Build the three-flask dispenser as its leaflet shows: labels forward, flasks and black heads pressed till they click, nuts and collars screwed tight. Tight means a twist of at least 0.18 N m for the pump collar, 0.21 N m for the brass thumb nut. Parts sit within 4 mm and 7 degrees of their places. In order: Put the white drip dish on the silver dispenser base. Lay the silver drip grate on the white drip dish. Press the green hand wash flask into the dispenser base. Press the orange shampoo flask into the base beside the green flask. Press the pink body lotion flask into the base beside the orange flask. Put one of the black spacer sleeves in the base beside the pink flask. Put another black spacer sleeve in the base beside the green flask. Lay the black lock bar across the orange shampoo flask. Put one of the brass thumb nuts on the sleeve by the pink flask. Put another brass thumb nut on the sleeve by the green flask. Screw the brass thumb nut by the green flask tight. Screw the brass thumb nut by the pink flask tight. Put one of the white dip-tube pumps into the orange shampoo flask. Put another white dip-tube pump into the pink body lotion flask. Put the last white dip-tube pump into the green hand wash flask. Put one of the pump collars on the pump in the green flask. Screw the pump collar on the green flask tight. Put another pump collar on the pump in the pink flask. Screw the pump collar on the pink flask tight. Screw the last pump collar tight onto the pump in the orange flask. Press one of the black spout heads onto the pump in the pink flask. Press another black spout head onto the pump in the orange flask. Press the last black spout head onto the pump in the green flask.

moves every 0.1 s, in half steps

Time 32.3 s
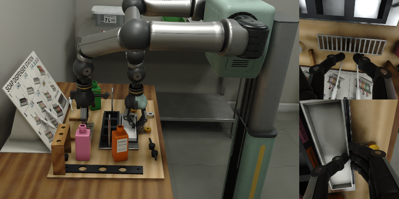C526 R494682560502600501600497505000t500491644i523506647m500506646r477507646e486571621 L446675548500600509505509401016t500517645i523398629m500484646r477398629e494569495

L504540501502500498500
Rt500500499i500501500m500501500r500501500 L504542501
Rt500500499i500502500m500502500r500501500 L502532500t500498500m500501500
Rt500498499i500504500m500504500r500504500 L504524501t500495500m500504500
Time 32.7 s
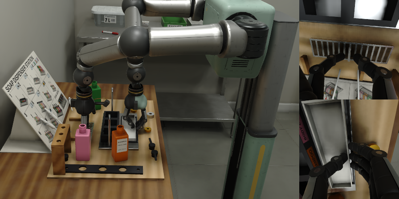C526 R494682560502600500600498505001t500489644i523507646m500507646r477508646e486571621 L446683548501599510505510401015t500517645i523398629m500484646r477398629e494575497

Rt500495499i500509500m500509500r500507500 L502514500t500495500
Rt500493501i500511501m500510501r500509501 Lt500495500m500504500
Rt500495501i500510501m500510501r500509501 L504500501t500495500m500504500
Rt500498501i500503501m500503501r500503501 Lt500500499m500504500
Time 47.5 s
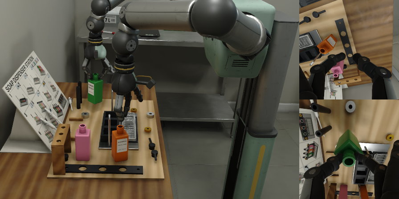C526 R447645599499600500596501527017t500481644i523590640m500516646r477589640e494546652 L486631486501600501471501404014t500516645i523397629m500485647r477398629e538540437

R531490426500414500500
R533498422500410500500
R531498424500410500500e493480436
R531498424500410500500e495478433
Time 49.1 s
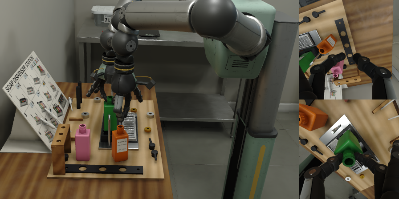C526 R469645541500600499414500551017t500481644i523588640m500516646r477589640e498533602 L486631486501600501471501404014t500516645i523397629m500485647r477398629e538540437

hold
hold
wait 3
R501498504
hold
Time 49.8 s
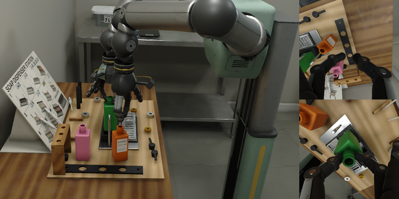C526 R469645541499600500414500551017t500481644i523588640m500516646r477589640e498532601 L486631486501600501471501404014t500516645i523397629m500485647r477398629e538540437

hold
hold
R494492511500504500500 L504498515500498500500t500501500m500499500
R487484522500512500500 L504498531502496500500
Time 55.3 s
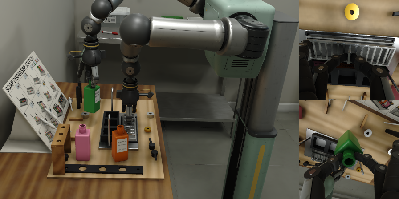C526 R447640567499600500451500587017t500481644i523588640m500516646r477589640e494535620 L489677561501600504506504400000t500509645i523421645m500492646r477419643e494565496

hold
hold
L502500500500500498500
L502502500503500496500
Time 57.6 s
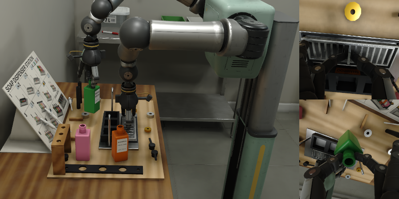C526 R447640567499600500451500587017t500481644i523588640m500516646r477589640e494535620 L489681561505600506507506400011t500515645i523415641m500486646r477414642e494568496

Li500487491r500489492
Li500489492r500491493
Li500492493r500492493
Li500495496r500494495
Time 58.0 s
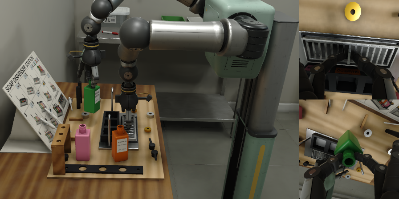C526 R447640567499600500451500587017t500481644i523588640m500516646r477589640e494535620 L489681561505600506507506400013t500516645i523400631m500486647r477401632e494568496

L500496498
L500490498r500498498
L502478500
L504458499500502500500
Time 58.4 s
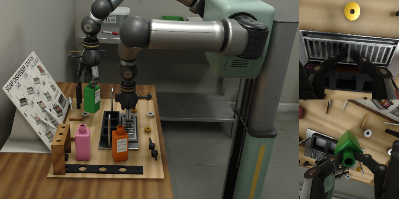C526 R447640567499600500451500587017t500481644i523588640m500516646r477589640e494535620 L489679561505600506507506400013t500516645i523397629m500486647r477398629e494567495

R504498499 L505440493
R511498493500496500500 L508422475500506502500e511446465
R519498482500490500500 L513408453498510502500e520430448
R534498462500482500500 L518404428498514502500e532424430
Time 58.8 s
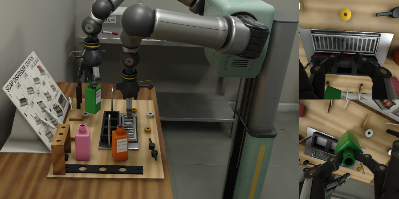C526 R449640566499600500448500585017t500481644i523588640m500516646r477589640e494535620 L490663556504600505502505400013t500516645i523397629m500486647r477398629e497555488

R546500444502474500500 L525404409498516500500
R561504428502466500500 L529402397498520500500
R568510421502462500500 L530406391498522502500
R563516426502466500500 L528416389498522502500
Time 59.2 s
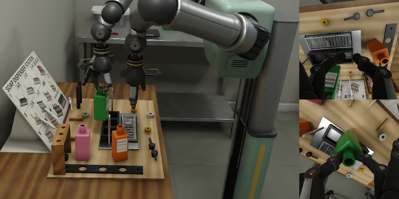C526 R461641551499600501429499571017t500481644i523588640m500516646r477589640e496534610 L495642534502600504487504401013t500516645i523397629m500486647r477398629e510541466

R551518441500472500500 L527432395496520501500e581464411
R536516461500480500500 L525450409496518499500e573476428
R523510479500486500500 L521468426496516499500
R511504493 L513486451496512499500
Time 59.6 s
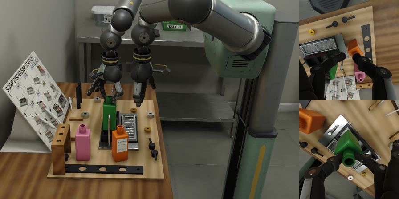C526 R469645541499600502419498558017t500481644i523588640m500516646r477589640e497535601 L500631513501600502473502404013t500516645i523397629m500486647r477398629e526536448

R504500501 L508496471
L504498488498502500500
hold
hold
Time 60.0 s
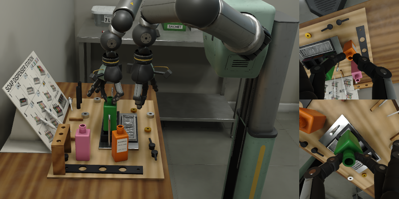C526 R469645541499600502418498558017t500481644i523588640m500516646r477589640e497535601 L500631509501600501470502404013t500516645i523397629m500486647r477398629e529536445

hold
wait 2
R501498504 L501498504
hold
hold
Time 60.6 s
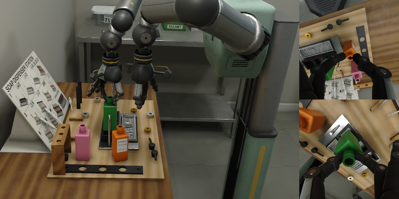C526 R469645541499600502418498558017t500481644i523588640m500516646r477589640e497535601 L500631509501600501471501404013t500516645i523397629m500486647r477398629e529536445

hold
R502502502
R502506502
R504516503
R504524503
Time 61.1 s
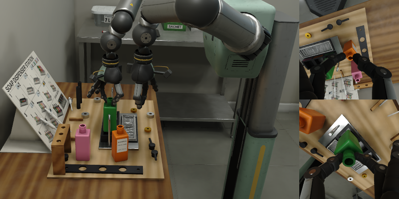C526 R469647541499600502418498558017t500481644i523588640m500516646r477589640e496536601 L500631509501600501471501404013t500516645i523397629m500486647r477398629e529536445

R502528502
R502526502
R502520502
R502512502e494518497
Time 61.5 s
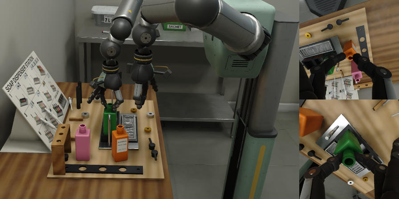C526 R469653541499600502418498558017t500481644i523588640m500516646r477589640e495540600 L500631509501600501471501404013t500516645i523397629m500486647r477398629e529536445

Re496514499
R504500503
hold
hold
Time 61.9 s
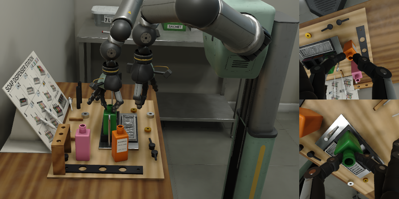C526 R469654541499600502418498558017t500481644i523588640m500516646r477589640e495541600 L500631509501600501471501404013t500516645i523397629m500486647r477398629e529537445

R502502502t500531483m500455469
R502506502t500540474m500446452
R502510502t500541472m500446449
R502516502m500445449
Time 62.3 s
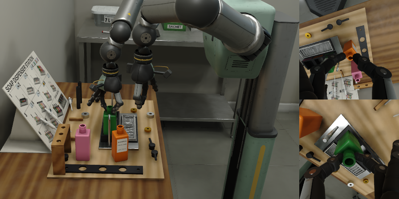C526 R469656541499600502418498558016t500482643i523588640m500516645r477589640e495542600 L500631509501600501471501404013t500516645i523397629m500486647r477398629e529537445

R504520503
R503522505e490528499
R501528504e488536500
R501532504e490536497
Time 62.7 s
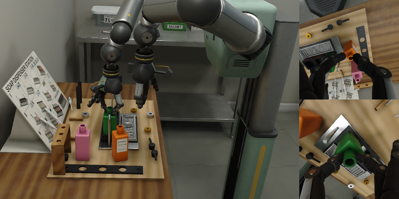C526 R469656541498600501418498558016t500483642i523588640m500517645r477589640e493545600 L501631509501600501471501404013t500516645i523397629m500486647r477398629e529536445

Re495528493
R499534504
hold
R499532506502500500500
hold
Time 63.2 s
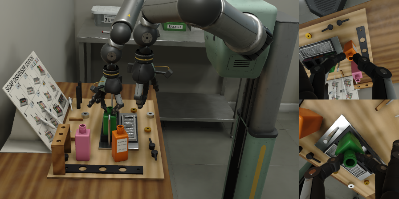C526 R469657541498600501418498558016t500484642i523588640m500518644r477589640e493546600 L501631509501600501471501404013t500516645i523397629m500486647r477398629e529537445

hold
R499528506
R499522506
R499514506
R499504506
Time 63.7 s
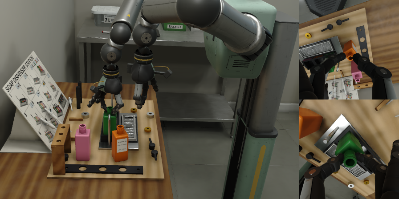C526 R469657541499600501418498558016t500484642i523588640m500517645r477589640e493546600 L500631509501600501471501404013t500516645i523397629m500486647r477398629e529537445

R499496506
R499490506
R501488504
R501488504
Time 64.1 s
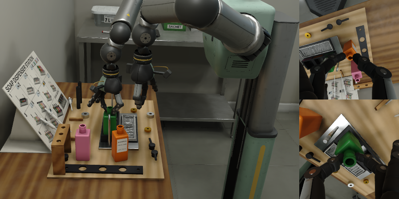C526 R469656541499600502418498558016t500483643i523588640m500517645r477589640e493545601 L500631509501600501471502404013t500516645i523397629m500486647r477398629e529537445

R499488504
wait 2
Rt500522489m500465481 Lt500503500m500497500
Rt500499500m500499500 Lt500507500m500493500
Rm500501500 Lt500510500m500490500
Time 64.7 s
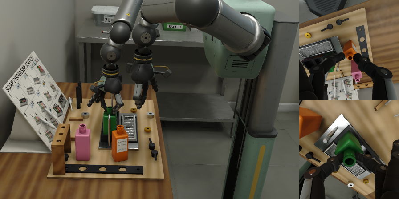C526 R469656541499600502418498558018t500481643i523588640m500517646r477589640e493545601 L500631509501600501471501404018t500519645i523397629m500483647r477398629e529536445

Lt500509500
Rt500501499 Lm500495500
Rt500501499m500500499 Lt500503500
Rt500500499m500502499
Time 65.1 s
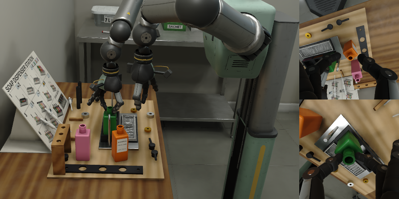C526 R469655541498600502418498558022t500479643i523588640m500519645r477589640e494544601 L500631509501600501471501404034t500527645i523397629m500475647r477398629e529536445

Rt500500499m500502500
hold
hold
L499498504500504500500
L495498505500512500500
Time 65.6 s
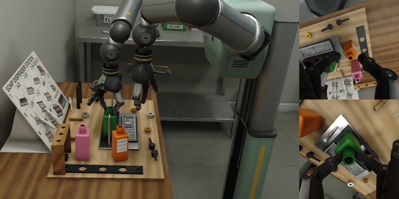C526 R469655541498600502418498558024t500478643i523588640m500520645r477589640e494544601 L500631509501600501469502405035t500527645i523397629m500475647r477398629e529536445

R502494502 L485502506500526500500
R502484502t500501500 L473508508500542500500
R503464507 L460522508500558502500e475502521
R503444510500502500500t500502500 L452540509500572502500e466508527
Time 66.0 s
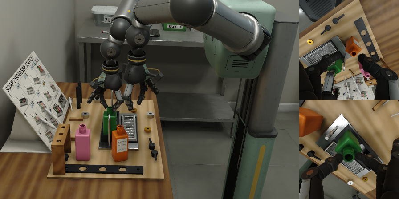C526 R469651541498600502418498558024t500479643i523588640m500520645r477589640e494542602 L494634510501600501442502418035t500527645i523397629m500475647r477398629e525537448

R505428525500510500500t500501500i500502499r500502499 L452552509500572502500e462518529
R508416546500522500500t500498501i500507495m500502501r500506495 L458558508500566500500
R510420570498536500500t500496502i500510493m500503501r500509493 L469548508500550502500
R514438597498548500500t500496502r500507494 L481532507500534502500
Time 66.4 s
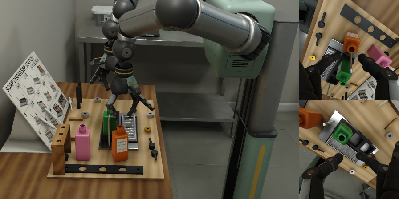C526 R470635550498600501429498570026t500478644i523594637m500522646r477591638e496531614 L484645512501600502412502453035t500527645i523397629m500475647r477398629e518541454

R516462613498556500500t500497501r500507495 L491516505500518502500
R517482620500558500500i500506495
R518494618500558500500t500498500r500510492 L502498502500502500500
R518498618498560500500 L502498500
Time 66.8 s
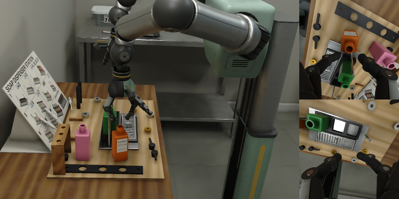C526 R473630575498600501464499593030t500475645i523601631m500523646r477597634e498529640 L483647513501600502408502461035t500527645i523397629m500475647r477398629e517542455

R516498617498560498500r500504497
R516500617500558498500r500503497
R516500611500556500500
R515498595500548500500e539510578
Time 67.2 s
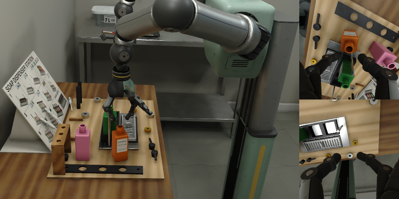C526 R476630600499600499508501600031t500474645i523602630m500523646r477602630e505533664 L483647513501600502408502461035t500527645i523397629m500475647r477398629e517542455

R512498574500538498500e533506555
R507500548500524498500
R505500523502512500500
hold
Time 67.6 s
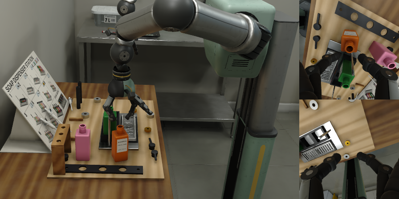C526 R477630612499600499528501596031t500474645i523602630m500523646r477603629e511534674 L483647513501600501408502461035t500527645i523397629m500475647r477398629e517542455

R502498500
R502498498500500500500
hold
hold
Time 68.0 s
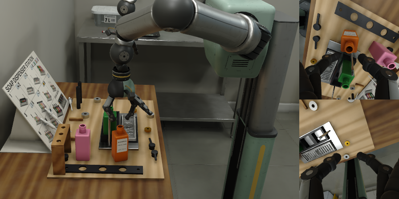C526 R477630612499600500529501596031t500474645i523602630m500523646r477603629e511534674 L483647513501600501408502461035t500527645i523397629m500475647r477398629e517542455

L502506500
L502518498
L502530498
L504536499500498502500
